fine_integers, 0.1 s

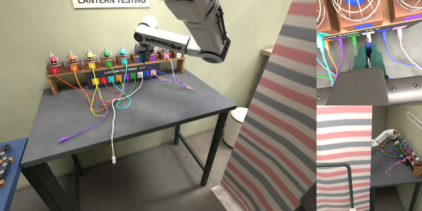R 886 -102 983, 48 0 -87, 0 -100 0, 11. Base. Camera -33 187 1309, 76 -33 -56, -39 -92 1
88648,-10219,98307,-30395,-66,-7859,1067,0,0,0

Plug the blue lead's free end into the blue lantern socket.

89591,-9761,97739,-30369,-64,-7917,0,4,2,2
